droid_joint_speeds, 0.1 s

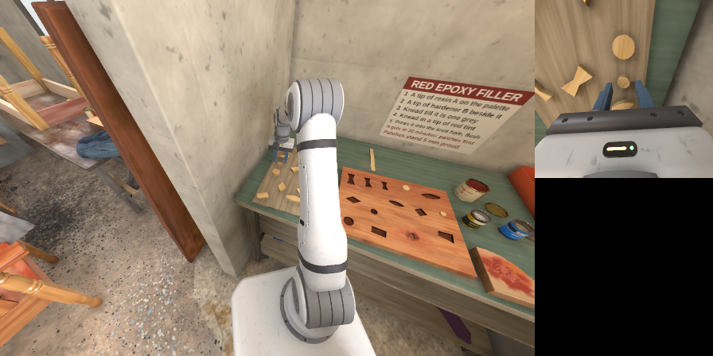R joints 7 37 90 0 53 20, 643 -66 45, 0 0 -100, 45 89 0, 41. Torso joints 415. Base. Camera 2 134 627, 67 -14 -73, -21 -98 0

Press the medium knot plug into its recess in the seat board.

[0.00, 0.06, 0.02, 0.00, -0.08, 0.00, 0.63, 0.000, 0.000, 0.000, 0.00]
